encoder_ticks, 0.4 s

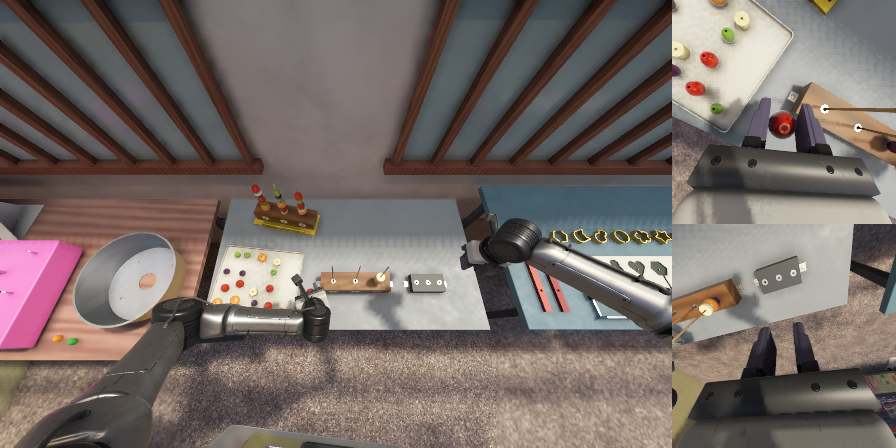R joints 69 66 -94 111 73 -72 48, 436 -354 318, 0 0 -100, 0 -100 0, 24. L joints 28 27 -90 108 -8 -97 -68, 338 107 155, 56 27 -78, 43 -90 0, 32. Torso joints 552. Base. Head 6 64. Camera 221 6 940, 43 4 -90, 10 -99 0
2834,2795,975,3309,2878,1234,2597,24,2366,2356,1021,3277,1960,948,1275,32,552,0,0,2048,2114,2779

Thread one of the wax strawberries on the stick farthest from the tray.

2834,2795,975,3309,2878,1234,2597,24,2410,2246,1009,3307,1980,867,1184,29,552,0,0,2048,2115,2779
